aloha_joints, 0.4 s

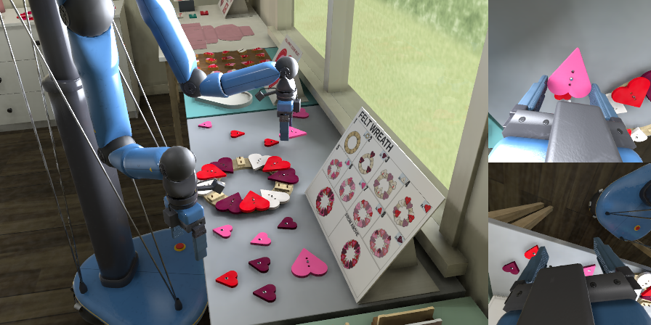R joints 43 -7 120 0 -114 92, 301 -419 67, 0 0 -100, -72 70 0, 90. L joints -7 14 94 0 -108 1, 515 166 60, 0 0 -100, -9 -100 0, 82. Torso joints 648. Base. Camera 551 -1211 795, -11 84 -53, 99 11 -4
[-0.115, 0.244, 1.648, -0.002, -1.888, 0.021, 0.87, 0.743, -0.115, 2.097, -0.002, -1.985, 1.600, 0.96, 0.648, 0.000, 0.000, 0.000]

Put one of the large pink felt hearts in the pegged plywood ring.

[-0.311, 0.064, 1.897, 0.001, -1.961, -0.463, 0.87, 0.743, -0.116, 2.098, -0.001, -1.985, 1.600, 0.96, 0.648, 0.000, 0.000, 0.000]
